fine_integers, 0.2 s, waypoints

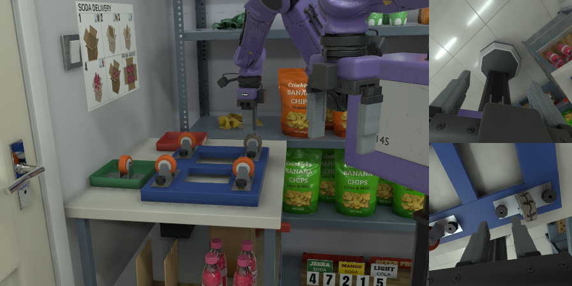R 155 -514 131, 0 0 -100, -74 -67 0, 36. L 356 47 265, 0 0 -100, 0 -100 0, 94. Base. Camera 822 514 447, -45 -85 -28, -88 48 -3
15518,-51369,13077,28682,-12761,60,3602,35566,4689,26486,31404,17,1,9400,0,0,0

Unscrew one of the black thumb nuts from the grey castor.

15369,-51219,11765,28158,-13877,57,3602,35561,4683,26484,31405,15,1,9400,3,0,-1
